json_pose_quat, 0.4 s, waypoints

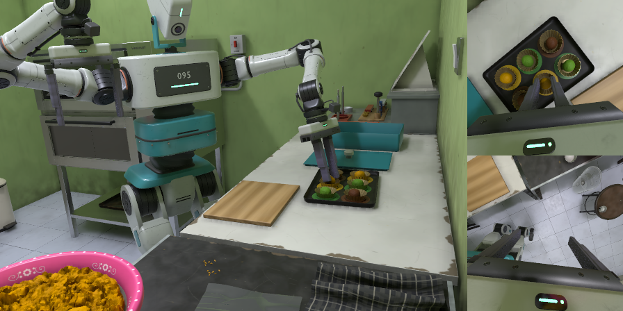R 358 -362 293, 0 0 -100, 0 -100 0, 128. L 558 246 39, 29 2 -96, 8 -100 0, 29. Base. Camera 1327 -592 438, -81 52 -28, 56 83 -7
{"right": {"position": [0.358, -0.362, 0.293], "rotation": [0.000, -1.000, 0.000, 0.001], "gripper": 0.128}, "left": {"position": [0.558, 0.246, 0.039], "rotation": [0.005, -0.988, -0.042, -0.147], "gripper": 0.029}, "base": [0.000, 0.000, 0.000]}

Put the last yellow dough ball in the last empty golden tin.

{"left": {"gripper": 0.041}}
